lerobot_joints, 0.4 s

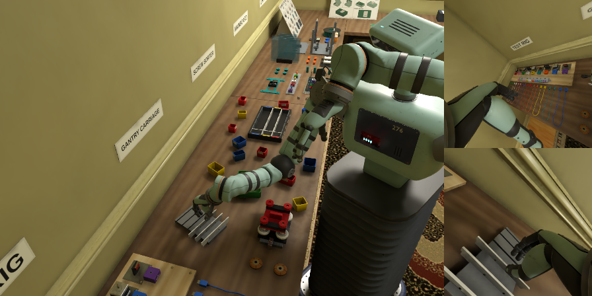R joints 37 9 9 78 12 -123 114, 544 -369 56, 0 0 -100, 16 -99 0, 16, tips 12 25 105, 20 53 105, 5 54 105. L joints 140 43 -91 89 131 -98 104, 468 -10 514, 0 1 -100, -100 0 0, 81, tips 13 10 103, 18 -89 104, 3 -90 105. Torso joints 267. Base. Camera 1019 351 985, -51 -63 -59, -76 65 -4
{"right_j1.pos": 37.1, "right_j2.pos": 9.4, "right_j3.pos": 9.4, "right_j4.pos": 77.9, "right_j5.pos": 11.8, "right_j6.pos": -123.0, "right_j7.pos": 113.6, "right_grip.pos": 20, "right_thumb_x.pos": 12.4, "right_thumb_y.pos": 24.5, "right_thumb_z.pos": 104.6, "right_index_x.pos": 19.6, "right_index_y.pos": 53.1, "right_index_z.pos": 104.8, "right_middle_x.pos": 5.0, "right_middle_y.pos": 53.8, "right_middle_z.pos": 104.9, "left_j1.pos": 140.4, "left_j2.pos": 43.4, "left_j3.pos": -90.8, "left_j4.pos": 88.5, "left_j5.pos": 131.2, "left_j6.pos": -97.6, "left_j7.pos": 103.6, "left_grip.pos": 100, "left_thumb_x.pos": 12.7, "left_thumb_y.pos": 10.3, "left_thumb_z.pos": 103.3, "left_index_x.pos": 17.8, "left_index_y.pos": -89.0, "left_index_z.pos": 104.3, "left_middle_x.pos": 3.4, "left_middle_y.pos": -89.5, "left_middle_z.pos": 105.2, "t1.pos": 266.6, "forward.pos": 0.0, "left.pos": 0.0, "turn_left.pos": 0.0}

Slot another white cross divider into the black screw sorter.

{"right_j1.pos": 37.0, "right_j2.pos": 9.5, "right_j3.pos": 9.4, "right_j4.pos": 77.7, "right_j5.pos": 11.7, "right_j6.pos": -122.7, "right_j7.pos": 113.6, "right_grip.pos": 20, "right_thumb_x.pos": 12.3, "right_thumb_y.pos": 24.7, "right_thumb_z.pos": 104.6, "right_index_x.pos": 19.6, "right_index_y.pos": 53.2, "right_index_z.pos": 104.8, "right_middle_x.pos": 5.0, "right_middle_y.pos": 53.9, "right_middle_z.pos": 104.9, "left_j1.pos": 140.4, "left_j2.pos": 43.3, "left_j3.pos": -90.8, "left_j4.pos": 88.5, "left_j5.pos": 131.2, "left_j6.pos": -97.6, "left_j7.pos": 103.6, "left_grip.pos": 100, "left_thumb_x.pos": 12.7, "left_thumb_y.pos": 10.3, "left_thumb_z.pos": 103.3, "left_index_x.pos": 17.8, "left_index_y.pos": -89.0, "left_index_z.pos": 104.3, "left_middle_x.pos": 3.4, "left_middle_y.pos": -89.5, "left_middle_z.pos": 105.2, "t1.pos": 266.6, "forward.pos": 0.1, "left.pos": 0.1, "turn_left.pos": 0.0}
